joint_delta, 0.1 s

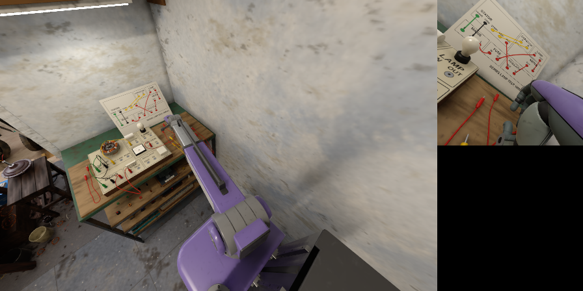R joints 13 82 182 7 -29 -11, 854 -154 943, 28 -6 -96, 95 -11 28, 7, tips 18 29 104, 18 66 105, 7 36 87, -8 31 78, -18 32 70. Torso joints 697. Base. Head -42 50. Camera 14 119 1673, 48 -43 -76, -67 -74 0

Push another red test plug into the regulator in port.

R496497524346513492499t500500500i500499500m500500500r500499499l500500500 B500500500
